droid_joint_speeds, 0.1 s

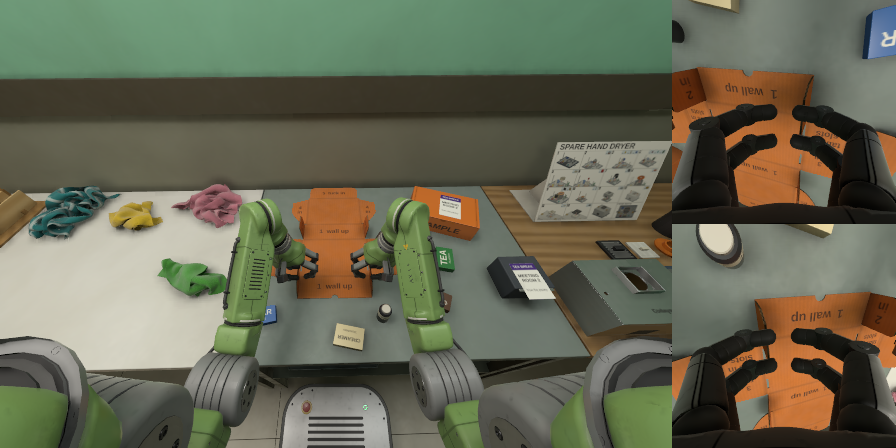R joints -7 -27 78 68 130 156 36, 440 -90 89, 0 26 -96, -1 96 26, 14, tips 18 -15 130, 18 15 131, -18 15 131, -18 -16 131. L joints -6 -31 83 65 134 151 41, 438 97 89, 1 -26 -97, -2 97 -26, 14, tips 18 15 130, 18 -15 131, -18 -15 131, -18 15 131. Torso joints 679. Base. Head 0 50. Camera 110 0 702, 65 0 -76, 0 -100 0

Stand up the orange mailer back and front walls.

[-0.06, -0.07, 0.04, 0.08, -0.10, -0.01, 0.06, 0.89, 0.000, 0.000, 0.000, 0.000, 0.000, 0.000, 0.000, 0.000, 0.000, 0.000, 0.000, 0.000, 0.00, 0.01, -0.01, 0.01, 0.00, 0.00, 0.00, 0.89, 0.000, 0.000, 0.000, 0.000, 0.000, 0.000, 0.000, 0.000, 0.000, 0.000, 0.000, 0.000, 0.001, 0.000, 0.000, 0.00, 0.00, 0.00]
